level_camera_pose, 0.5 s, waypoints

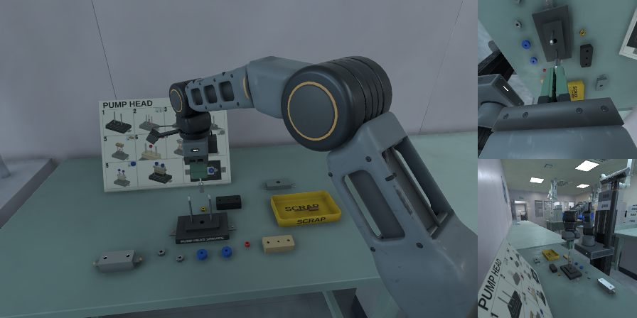R -105 357 570, 0 100 1, -10 -1 100, 3. Base. Camera 544, -1 49 87, 100 2 0
R474589393500600501490499600003 B500500500

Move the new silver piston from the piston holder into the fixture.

R472601391500600501490499599000
